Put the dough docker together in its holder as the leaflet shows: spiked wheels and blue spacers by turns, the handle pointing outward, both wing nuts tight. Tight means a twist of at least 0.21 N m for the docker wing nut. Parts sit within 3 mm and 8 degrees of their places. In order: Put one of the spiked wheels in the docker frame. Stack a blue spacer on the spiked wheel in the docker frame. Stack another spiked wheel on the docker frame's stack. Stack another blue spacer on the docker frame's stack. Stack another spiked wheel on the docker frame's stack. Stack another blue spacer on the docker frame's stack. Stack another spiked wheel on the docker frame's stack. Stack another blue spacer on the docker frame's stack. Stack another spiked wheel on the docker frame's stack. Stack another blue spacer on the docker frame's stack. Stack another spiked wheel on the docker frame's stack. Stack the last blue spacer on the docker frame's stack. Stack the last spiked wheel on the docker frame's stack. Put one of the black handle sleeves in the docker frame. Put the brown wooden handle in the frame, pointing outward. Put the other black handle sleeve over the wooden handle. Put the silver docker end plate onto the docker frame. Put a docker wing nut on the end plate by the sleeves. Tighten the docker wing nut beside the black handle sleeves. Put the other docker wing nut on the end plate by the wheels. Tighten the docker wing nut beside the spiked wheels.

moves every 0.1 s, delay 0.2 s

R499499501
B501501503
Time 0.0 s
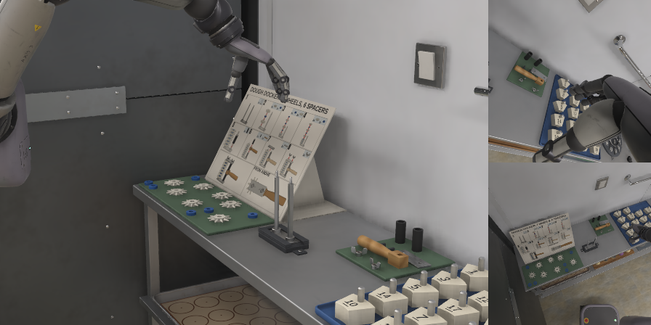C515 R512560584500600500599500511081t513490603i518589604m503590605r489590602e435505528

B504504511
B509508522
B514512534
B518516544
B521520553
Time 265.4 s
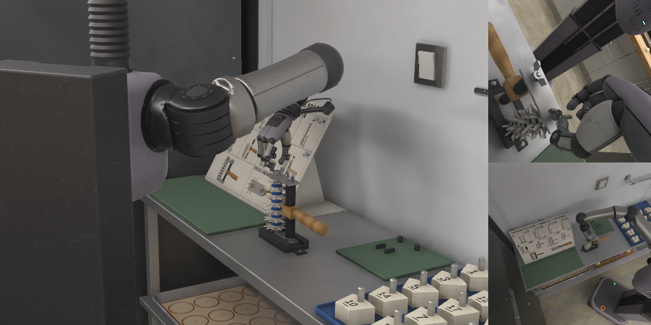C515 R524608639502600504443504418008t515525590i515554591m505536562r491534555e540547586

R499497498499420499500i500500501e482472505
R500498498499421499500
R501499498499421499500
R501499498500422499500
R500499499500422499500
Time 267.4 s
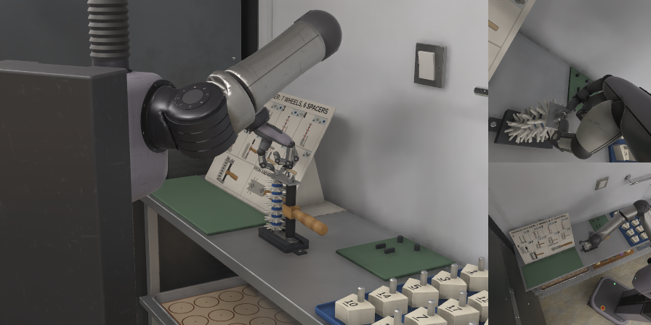C515 R524611638496600500599504490008t514525590i515554592m505536562r491534555e538532581

R497500500500579500500
R497500501500579500500t501501500
R498500501499579500500i500499500
R499499501499578500500
R499499501499578500500
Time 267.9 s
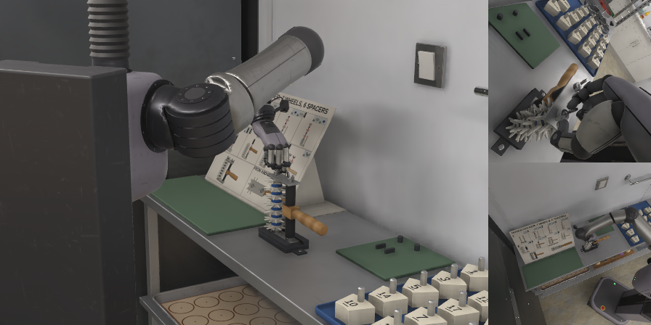C515 R524611638499600504534504406008t514525590i515555591m505536562r491534555e532540591

R499499501500578500500t500503499i500497499m500500499r500500499
R499500501500579500500m501500497r500500497
R499500501500579500500e534504464
R500499501500579500500m500500497
R500498501500571501500r500501498
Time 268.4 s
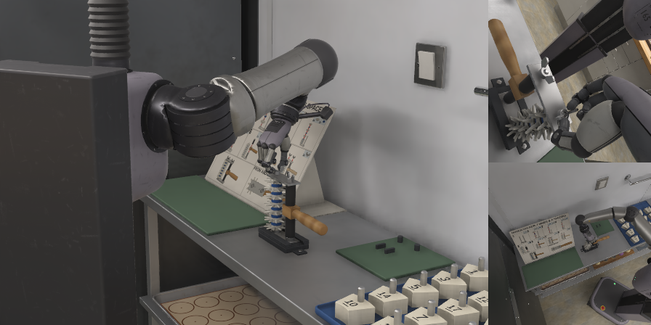C515 R524611639503600503431504428006t514526590i515553591m505536560r491534553e538545588

R499495500500529501500
R498493500500481501500t501501500
R497490500500444500500t501500500i500499500
R497490500499428500500r500500501
R498490499499422500500t500498501i500502501m500501503r500499504
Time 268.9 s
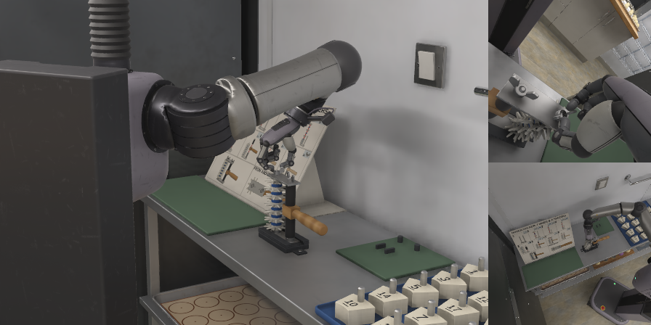C515 R524610639504600502405504468004t514527590i515552591m505536558r491535551e546545577

R498491498499421500500
R498493497499420499500m500501503r500499503
R498495498500420499500t500499500m500500502e477477512
R499497498500420499500r500500501e481470505
R500498498499421499500
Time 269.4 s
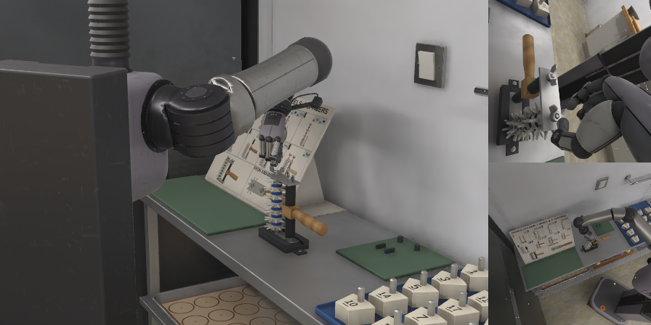C515 R524607639500600504484504401007t514526591i515554592m505537561r492534555e535545590

R501498498499421499500m500500501
R501499498499421499500
R501499499499421499500
R500500499500421500500
R499503499500422500500
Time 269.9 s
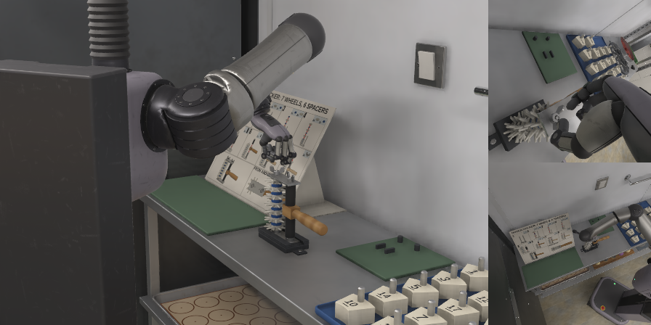C515 R524607638497600502582504443008t514525591i515554592m505537562r491534556e532534588

R499506499500426500500
R498505499500446499500
hold
hold
R499500501500497500500
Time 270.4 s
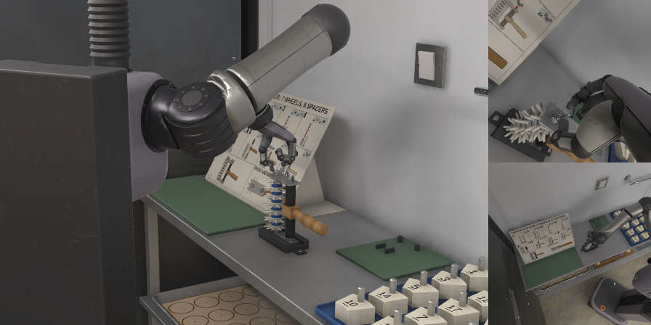C515 R524609638497600499593504537008t514525591i515554592m505537562r491534556e541529575

hold
hold
hold
R498504500500525500500
R498508500500550500500
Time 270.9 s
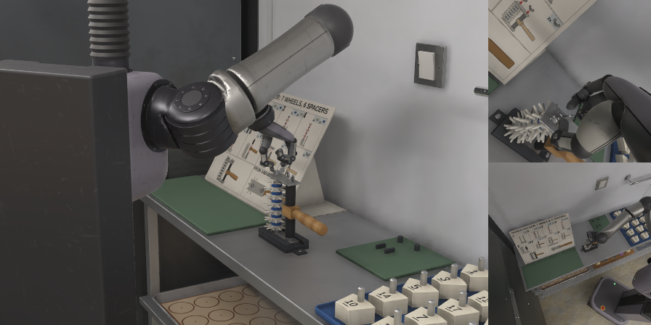C515 R524609638497600498591504542008t514525591i515554592m505537562r491534556e542529573

R497508500500570500500
R496505500500576499500
R497501500500578499500
R497500500499579500500
R497500500499579500500t502500500
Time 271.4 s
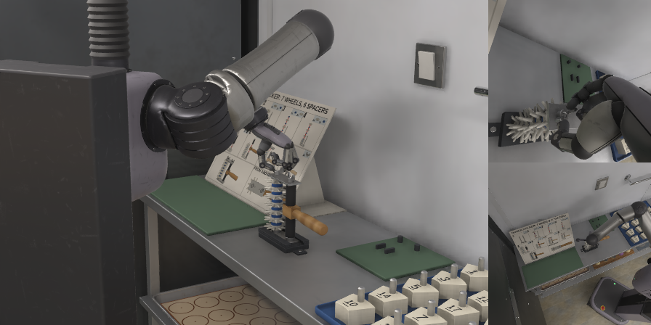C515 R524611638496600502595504469008t513525590i515554592m505537562r491534556e535532584

R497500501500579500500
R498500501500579500500i499499500
R498500501500579500500t502501500
R499500501499578500500
R499499501499578500500
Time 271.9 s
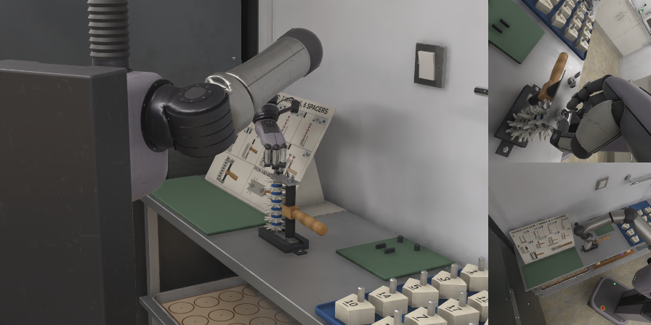C515 R524611638500600504512504401008t515525590i515554592m505537562r491534556e531541592

R499499501500578500500
R500499501500579500500e535505464
R500499501500579500500i500499499e540508452
R500498501500571501500t500501500
R499496500500529501500t499500500
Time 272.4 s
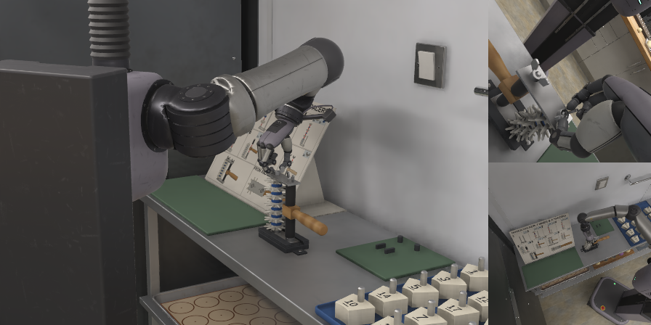C515 R524611639504600503423505436008t515525590i515554592m505537562r491534556e540544585

R498493500500481501500
R497491500500444500500
R497490500499428500500i500500501
R498490499499423500500
R498490498499421500500e469491530
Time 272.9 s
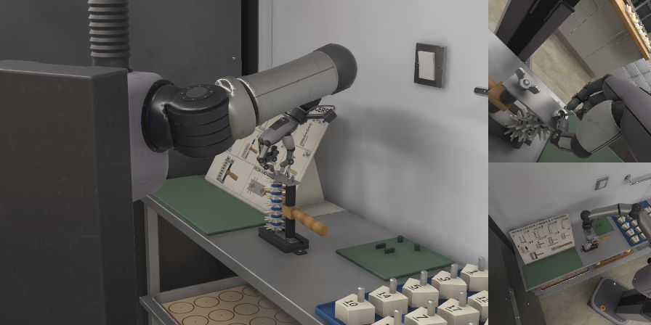C515 R524610639503600503413504450008t515525591i515553591m505537562r491534556e545547580

R498493497499420499500e473484521
R499495498499420499500e476476513
R499497498499420499500e482472504
R500498498499421499500
R500499498499421499500
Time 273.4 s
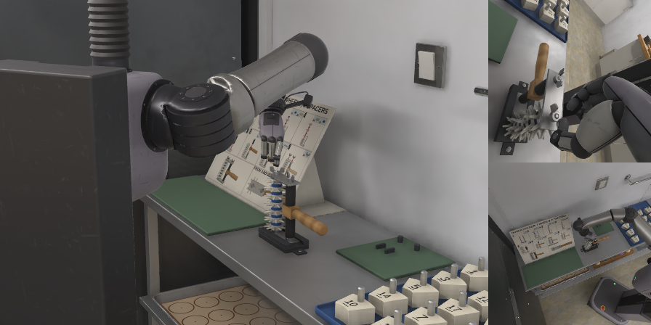C515 R523607639499600504507504400008t515525591i515554592m505537562r491534556e534543591

R501499498500422499500
R500499499500421500500
R500499499500421500500
R499502499499421499500
R499505499500426499500
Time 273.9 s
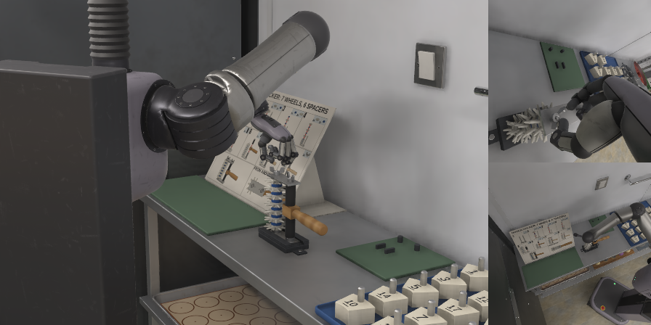C515 R524607638497600502588504453008t515525591i515554592m505537562r491534556e533533586

R498505500500446499500
hold
hold
R499500500
hold
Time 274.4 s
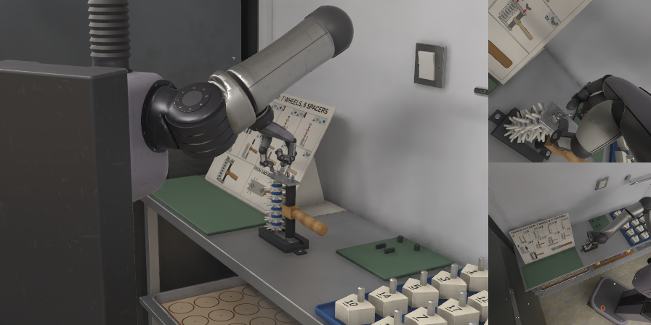C515 R524609638497600499591503541008t515525591i515554592m505537562r491534556e542530573

R499500499500500500500
hold
R499502500500513500500
R499506500500537500500
R498508500500560500500
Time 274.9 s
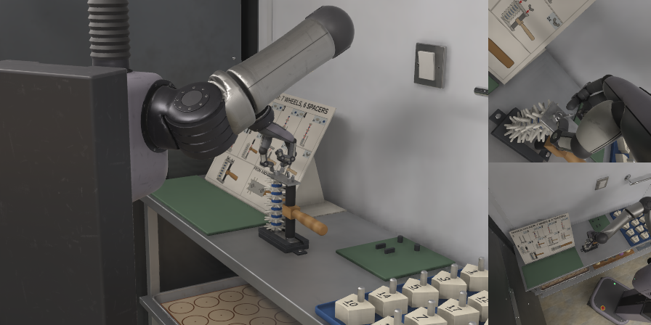C515 R524609638497600499591503542008t515525591i515554592m505537562r491534556e542530573

R497506501500573500500
R496503501500577500500
R497501500500578500500i500500499
R497500500499579500500
R497500501499579500500t502500500
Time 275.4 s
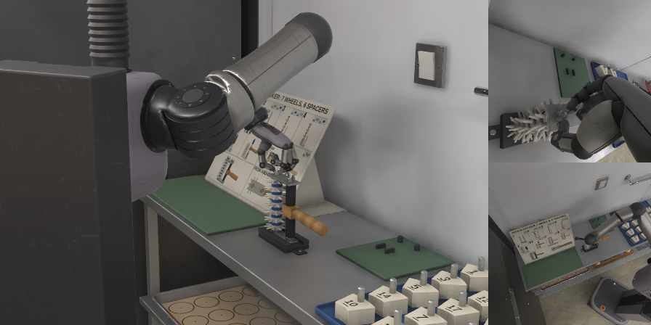C515 R524611638496600502591504458008t513525590i515554592m505537562r491534556e535533585

R497500501499579500500
R498500501499578500500t502501500
R498499501500578500500
R499499501500578500500
R499499501500579500500
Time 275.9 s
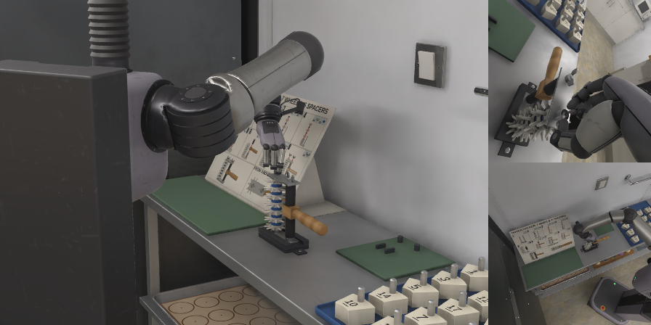C515 R523611638500600504501504400008t515525590i515554591m505537562r491534556e532542592

R500499501499579500500i499499500e532507469
R500499501499579500500
R500499501500579501500e538504450
R499497500500552501500
R498494500500504501500
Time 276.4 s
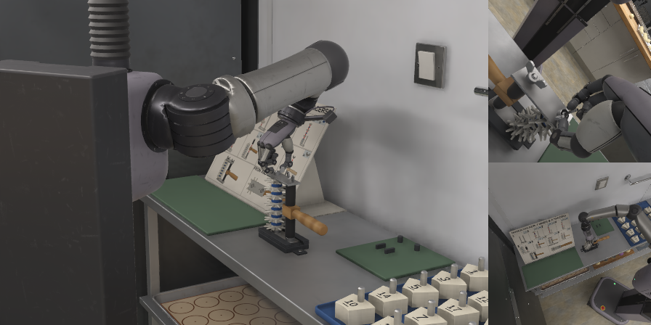C515 R524612639504600502411504455008t515525591i515554591m505537562r491534556e542545583

R498492500500460500500
R497490500500434500500i500499500
R497490499499425500500t499500500
R498490498499421500500
R499492498499421499500
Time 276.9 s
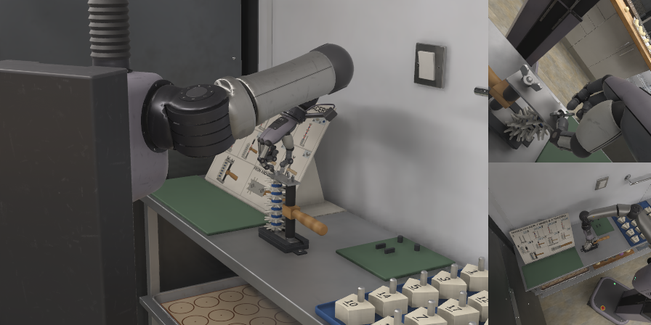C515 R524609639503600503419504441007t515525591i515554592m505537562r491534556e544547581

R498494498499420499500e474480518
R499496498499420499500e478472510
R499498498499421499500e485470501
R500499498499421499500
R500499498499421499500
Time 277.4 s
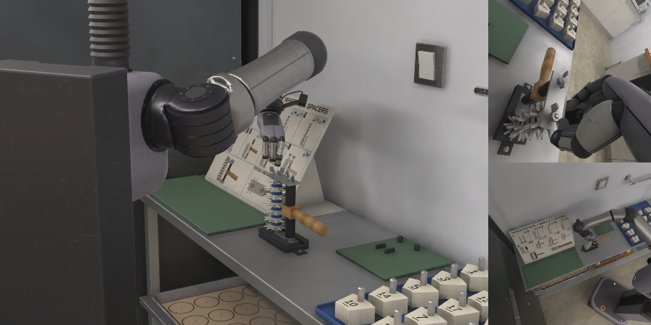C515 R524607639499600504518505402007t514525591i515554592m505537562r491534556e533542591

R501498498499421499500
R500498499500422500500
R500501499500422500500
R500505500500422500500
R499506499500434499500
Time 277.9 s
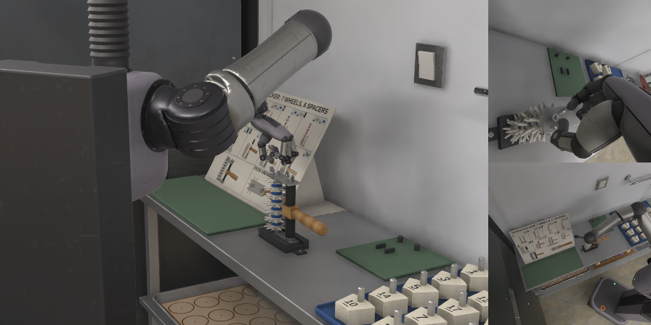C515 R524607638496600501596504473007t514525591i515554592m505537562r491534556e534532585

R498504499500458499500
hold
hold
hold
hold
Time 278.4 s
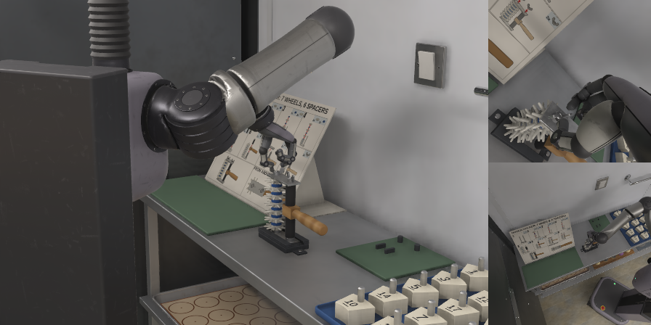C515 R524609638497600499591503542007t514525591i515554592m505537562r491534556e542530573

R499504500500525500500
R499508500500550500500
R497508501500570500500
R496505501500576500500
R496502500500578500500t501500500i500501500
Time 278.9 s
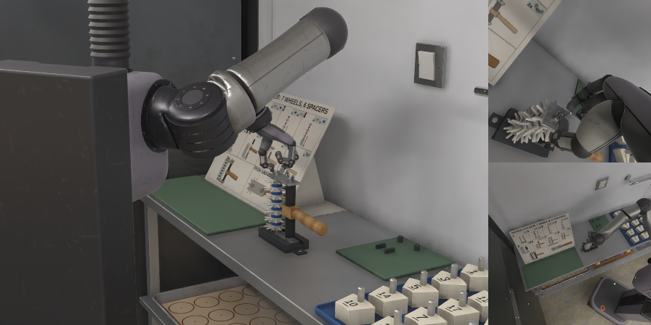C515 R525611638496600500599504511008t514525591i515554592m505537562r491534556e540530577

R497500500499579500500t502500500
R497500500499579500500
R498500501499579500500
R498500501500578500500t502500500
R498500501500578500500i500499500
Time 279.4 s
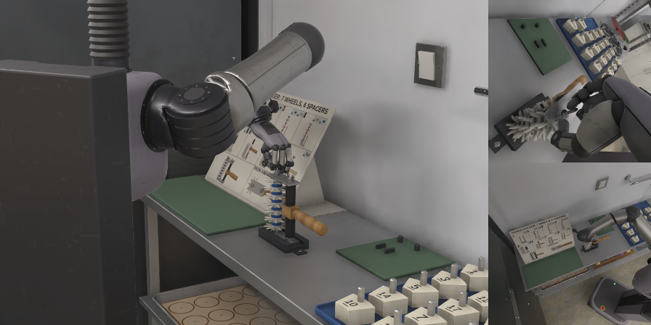C515 R524611638498600503554504416008t514525591i515555592m505537562r491534556e532538591

R499499501500578500500
R499499501499579500500
R499499501499579500500t501501500
R499499501499579500500e534506464
R500499501500579500500i499499500
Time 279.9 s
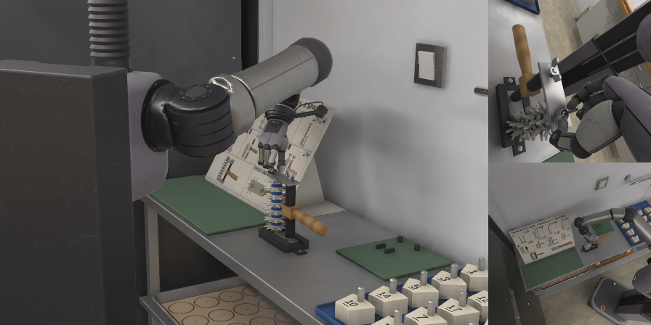C515 R524612639502600504448504414008t515525591i515554592m505537562r491534556e535545590

R500498501500571501500
R499496500500529501500
R498493500500481501500t500501499
R497491500500444500500
R497490500499428500500t499500500
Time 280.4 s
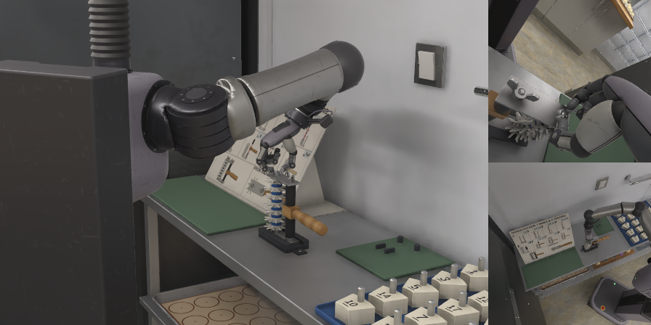C515 R524611639504600501402504482008t515525591i515554592m505537562r491534556e547545575

R498490499499422500500
R498490498499421500500
R499493498499420499500e475488520
R499495498500420499500e477477513
R499497498499420499500e480469505
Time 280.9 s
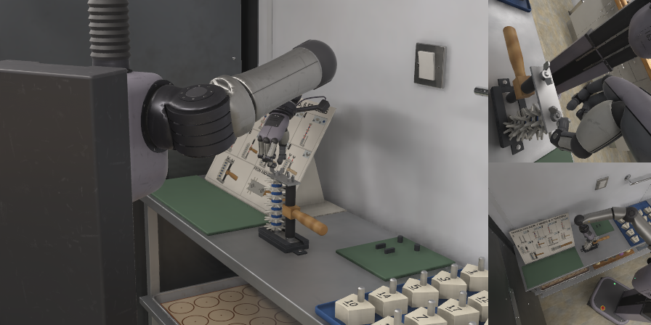C515 R524608639501600504452504412007t515525590i515554592m505537562r491534556e537546589

R499498498499421499500
R500498498499421499500
R501499498499422499500
R501499498500422499500
R500500499500422500500
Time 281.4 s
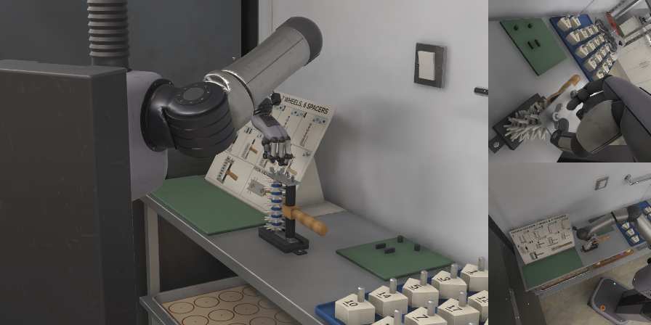C515 R524607638497600503568504427008t515525591i515554592m505537562r491534556e531535590

R499503500500421500500
R499506500500425500500
R498505499500446499500
R498502499500470499500
hold
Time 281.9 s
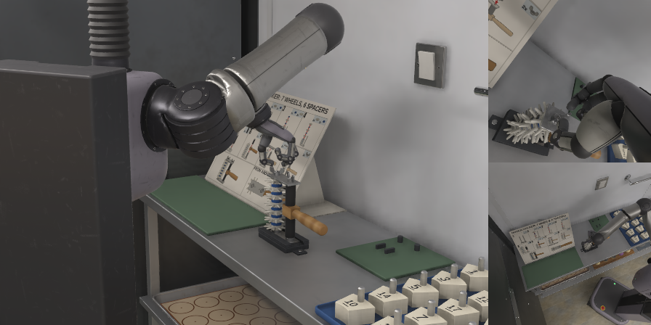C515 R524609638496600499596504526008t515525591i515554592m505537562r491534556e539529577

hold
R499500500
hold
R499502499500512500500
R499507500500533500500
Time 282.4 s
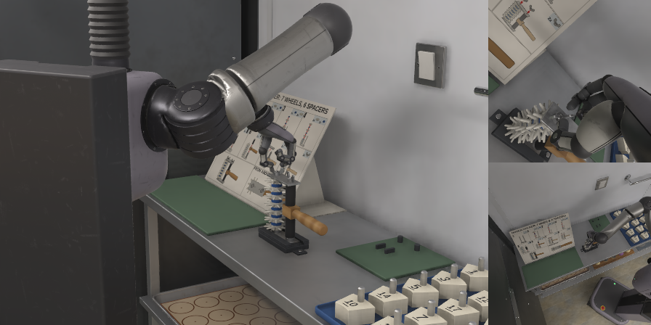C515 R524609638497600499591503542008t515525591i515554592m505537562r491534556e542528573

R498508500500553500500
R497506501500565500500
R497503500500569500500
R497501500500570500500i500501500
R497500500500570500500
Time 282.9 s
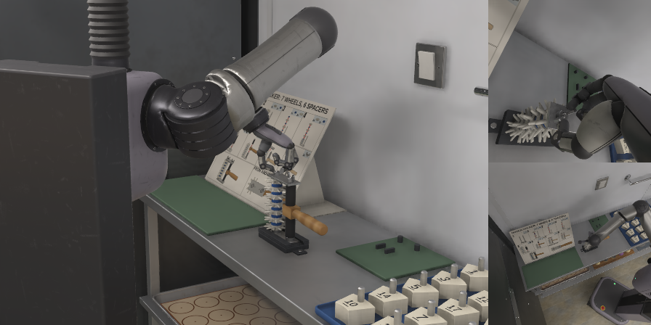C515 R524611638496600501599504486008t513525591i515554592m505537562r491534556e536531582

R497500500499570500500t502500500
R498500500499570500500
R498500501499569500500i500499500
R498499501500569500500t502501500
R498499501500569500500
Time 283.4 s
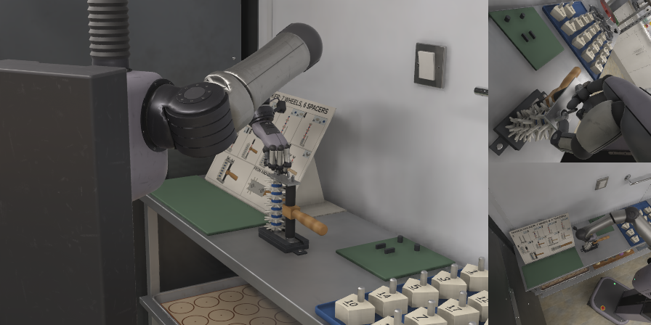C515 R524612638498600503542504409009t514525590i515554592m505537562r491534556e531538592

R499499501500570500500
R499500501499570500500
R499500501499570500500
R499500501499570500500t505502500e531506468
R499499501500559500500
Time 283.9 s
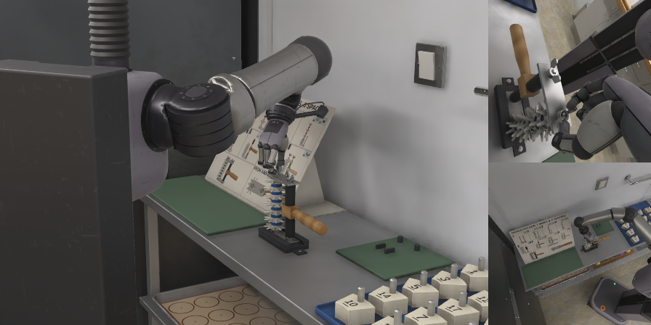C515 R524612639502600503447504415009t511524591i515554592m505537562r491534556e535544590

R498499501500538501500e521506476
Rt510503499i498498499
hold
Rt512504499
Rt513504499
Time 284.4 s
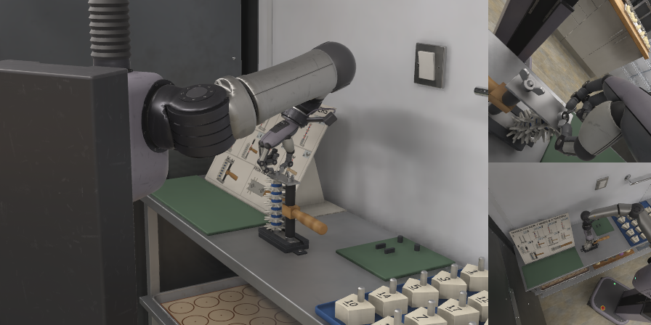C515 R524611638503600501408503461009t508524591i516554592m505537562r491534556e544546580

R498499500500500500500t514504498
Rt514505498i498498499
Rt515505498
hold
R499499500500500500500t514506497
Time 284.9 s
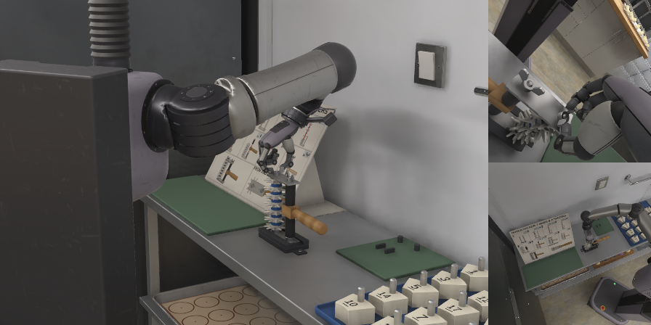C515 R524612638503600501408503461009t509524591i515554592m505537562r491534556e545546580

hold
Rt514507497
Rt515507497
R499499500500500500500
Ri498498498
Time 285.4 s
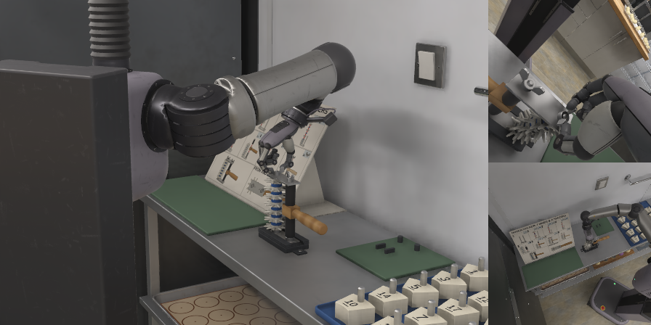C515 R524612638503600501409503460009t510524591i515554592m505537562r491534556e545546580

Rt515507497
hold
Rt515507497
R498499500501498500500t517498500i496506498
R498498501501488500500t519489500i494516498
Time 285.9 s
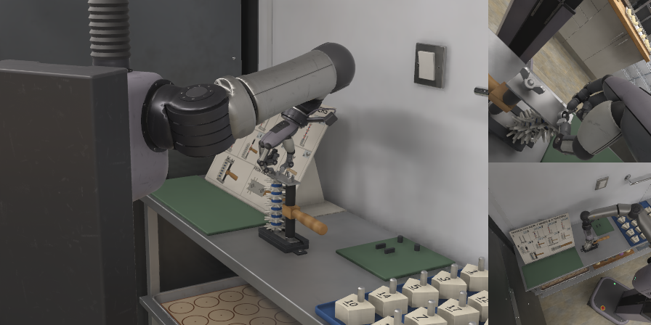C515 R524612638503600501409503458009t510524590i515554592m505537562r491534556e544546581

R498496501501474500500t518487500i493518497
R498492501500460500500t517487499i493519498
R497485499500454500500t498493500i497506500
R495474496499458500500t490497500i500498501
R489462488499476500500t488499501i500495502
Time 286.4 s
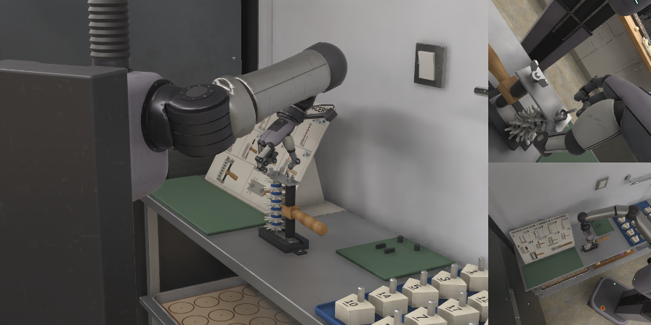C515 R524610639502600503427504432032t528511590i512574589m505537562r491534556e541546584

R480450476498505501500
R475448469498527501500t494500500
R476453469498534502500
R481466476498528502500
R488480487498517502500t499500500
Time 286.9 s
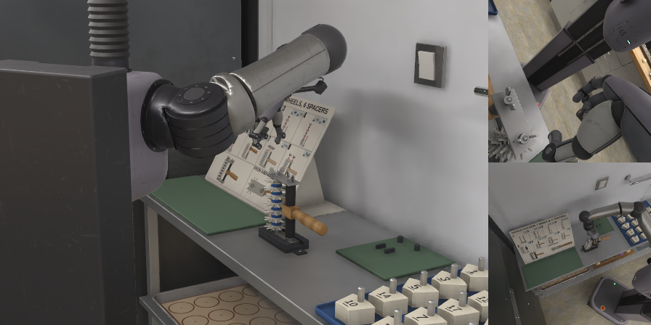C515 R518594632501600502434502425032t515509591i513570591m505537562r491534556e541538581

R493491495
hold
hold
hold
hold
